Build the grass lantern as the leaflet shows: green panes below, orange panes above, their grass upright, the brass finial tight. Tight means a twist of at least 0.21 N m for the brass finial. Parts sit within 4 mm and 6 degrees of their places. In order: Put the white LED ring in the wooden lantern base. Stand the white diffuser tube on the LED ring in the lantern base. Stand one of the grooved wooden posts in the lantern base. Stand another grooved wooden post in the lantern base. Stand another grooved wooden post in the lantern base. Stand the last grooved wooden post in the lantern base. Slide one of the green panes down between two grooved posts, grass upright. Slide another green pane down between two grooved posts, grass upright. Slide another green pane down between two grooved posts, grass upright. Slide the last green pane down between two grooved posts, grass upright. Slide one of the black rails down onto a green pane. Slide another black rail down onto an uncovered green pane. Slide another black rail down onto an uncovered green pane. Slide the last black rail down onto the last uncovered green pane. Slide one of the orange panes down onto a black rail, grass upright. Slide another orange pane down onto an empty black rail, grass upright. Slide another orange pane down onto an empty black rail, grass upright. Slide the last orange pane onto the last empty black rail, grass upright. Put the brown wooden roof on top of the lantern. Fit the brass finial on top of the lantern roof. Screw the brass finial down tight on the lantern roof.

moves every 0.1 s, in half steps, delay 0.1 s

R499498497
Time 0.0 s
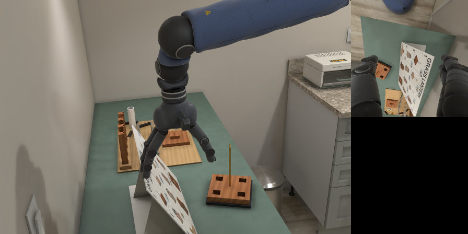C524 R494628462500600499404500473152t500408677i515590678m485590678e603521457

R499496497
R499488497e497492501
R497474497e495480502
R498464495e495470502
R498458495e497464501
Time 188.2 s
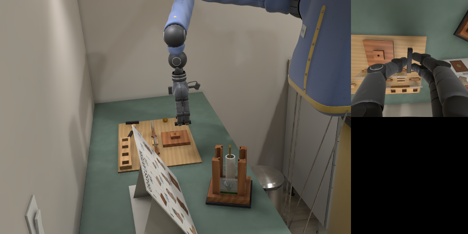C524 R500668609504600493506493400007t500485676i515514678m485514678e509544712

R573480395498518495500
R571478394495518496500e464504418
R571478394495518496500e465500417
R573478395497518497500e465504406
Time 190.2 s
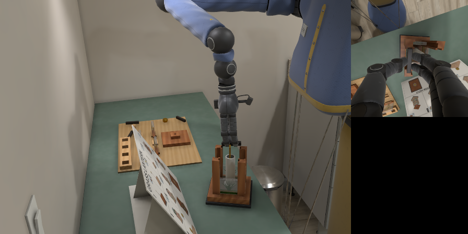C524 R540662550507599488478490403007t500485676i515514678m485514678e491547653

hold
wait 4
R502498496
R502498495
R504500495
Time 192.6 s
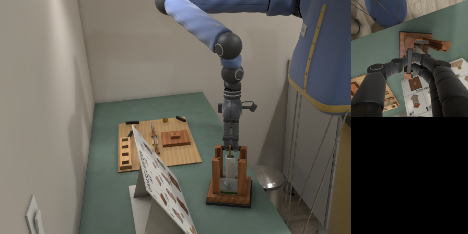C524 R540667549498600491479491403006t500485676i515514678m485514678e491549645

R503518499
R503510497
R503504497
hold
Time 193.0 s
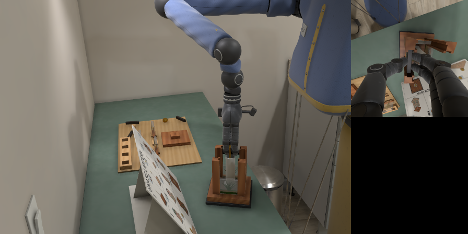C524 R540670550499600491479491403007t500485676i515514678m485514678e491551645

hold
Rt500510496i500491497m500491497
Rt500503499i500497499m500497499
Rt500499500i500501500m500501500
Rt500498500i500502500m500502500
Rt500497500i500503500m500504500
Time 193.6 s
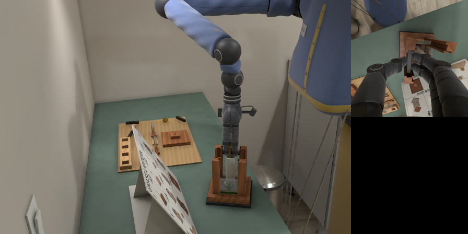C524 R540670550499600491479491403010t500483677i515516678m485515678e491552645

Rt500496500i500504500m500505500
Rm500505500
Rm500505500
hold
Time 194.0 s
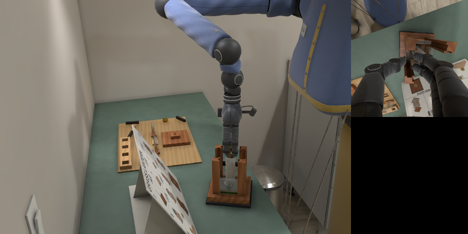C524 R540670550499600491479491403017t500479677i515519678m485518678e491552645

Rm500504500
hold
hold
hold
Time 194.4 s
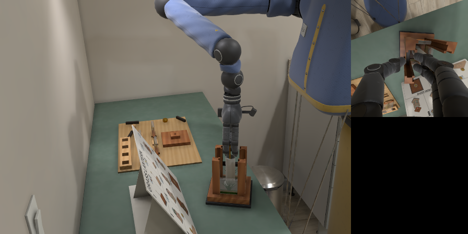C524 R540670550499600491479491403019t500479677i515519678m485521677e491552645

Rm500502501
R503494497
R503480497m500501501e503482499
R503464497e503466503
R505444498
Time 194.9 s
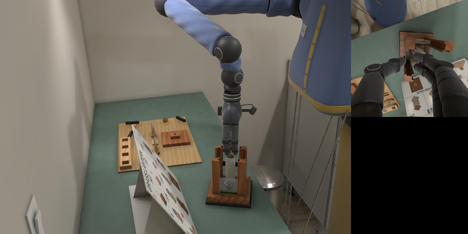C524 R540667550498600491479491403019t500479677i515519678m485522678e491547645

R503432499m500499500
R491448509
R473472525502502501500i500501500
R449494550502506501500
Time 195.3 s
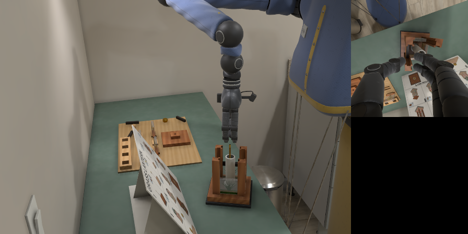C524 R536656554498600491478491403019t500479677i515520678m485521678e492539651

R430508569501510498500t500499500e511504608
R420516581501520498500
R420520582501530498500
R420524581502536496500
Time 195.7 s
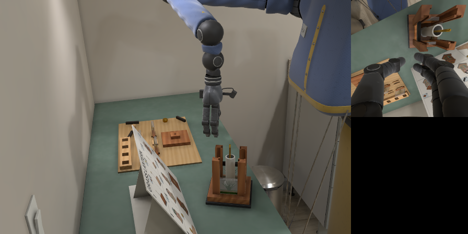C524 R520659570498600491464491407020t500478677i515520678m485521678e495542675

R420524581503538497500e526518599
R420524581503540497500e528514589
R419524580503540499500e530516586
R420524582503540499500e530518579
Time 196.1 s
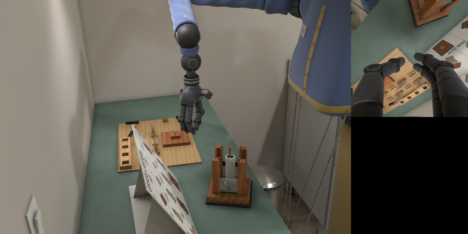C524 R502665589499600493437494422020t500478677i515520678m485521678e501545696

R420524582503540499500e530518570
R418524582503538499500
R420524582503538499500
R420522581504540500500
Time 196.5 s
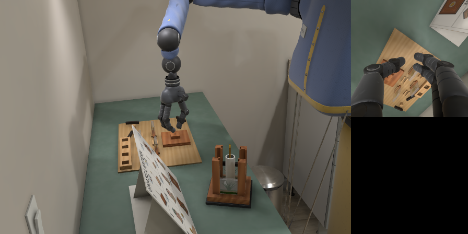C524 R483671608500600495417497445020t500478677i515520678m485521678e508549710

R420524581504540500500e519514535
R419524580504538502500e518512532
R418522582502538501500e518514532
R421524583503540499500
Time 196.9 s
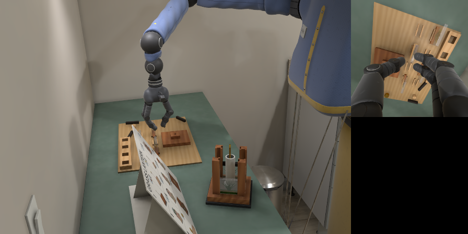C524 R464677627500600497404499472020t500478677i515520678m485521678e512552718

R420524582504540502500
R420526582504538502500
R420524581504538502500e500518504
R421528579504532502500
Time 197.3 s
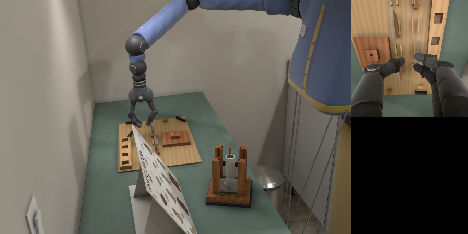C524 R446683646501600499400501503020t500478677i515520678m485521678e514556721

R425532576504524502500
R436536566504514502500
R449536550503506503500
R473532527
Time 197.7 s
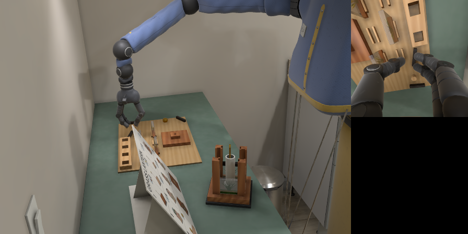C524 R431692661501600500401501515020t500478677i515520678m485521678e512562718

R492522508e492512488
R501510498501500503500e495506491
hold
hold
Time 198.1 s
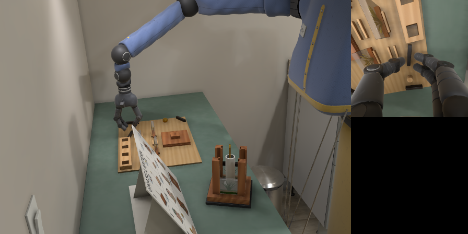C524 R430695663500600500401500516020t500478677i515520678m485521678e512563717

hold
hold
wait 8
R503504497
R503516497
